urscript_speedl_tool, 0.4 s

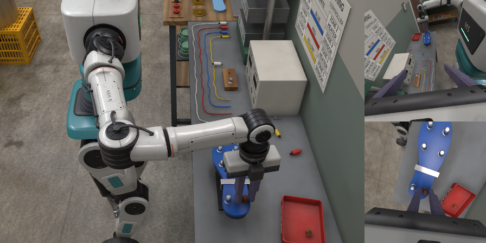R 165 858 621, 0 100 -1, 98 0 20, 25. L 24 594 1314, 24 66 -72, -97 12 -22, 128. Base. Camera 956, 0 69 73, 100 0 0

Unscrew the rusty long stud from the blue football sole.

speedl(in_tool([0.000, 0.000, 0.000, 0.00, -0.01, 2.10]), a=5) # right
rq_move(205) # right
speedl(in_tool([0.000, 0.000, 0.000, 0.00, 0.00, 0.00]), a=5) # left
rq_move(0) # left
set_base([0.000, 0.000, 0.000])
